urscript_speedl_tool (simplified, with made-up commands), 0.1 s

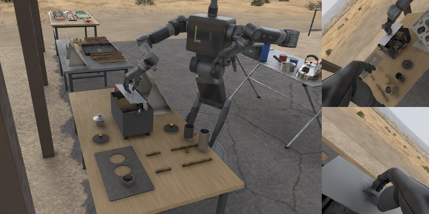R -151 641 1462, -14 99 -6, -90 -16 -41, 7, tips 14 36 124, 23 58 125, 5 58 125, -10 43 56, -22 42 51. L 344 439 1312, 0 100 0, 99 0 13, 96, tips 15 12 123, 24 -105 124, 6 -106 125, -10 -40 67, -22 -39 60. Base. Camera 883, 2 45 89, 100 -4 0

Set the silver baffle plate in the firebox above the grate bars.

right: speedl(in_tool([0.012, 0.000, 0.016, -0.01, -0.02, 0.05]), a=5)
right: rq_move(255)
right: set_thumb([0.000, 0.000, 0.000])
right: set_index([0.000, 0.000, 0.000])
right: set_middle([0.001, -0.012, -0.009])
right: set_ring([0.000, 0.000, 0.000])
right: set_little([0.000, 0.000, 0.000])
left: speedl(in_tool([0.000, 0.000, 0.000, 0.00, 0.00, 0.00]), a=5)
left: rq_move(0)
left: set_thumb([0.000, 0.000, 0.000])
left: set_index([0.000, 0.000, 0.000])
left: set_middle([0.000, 0.000, 0.000])
left: set_ring([0.000, 0.000, 0.000])
left: set_little([0.000, 0.000, 0.000])
set_base([0.000, 0.000, 0.00])
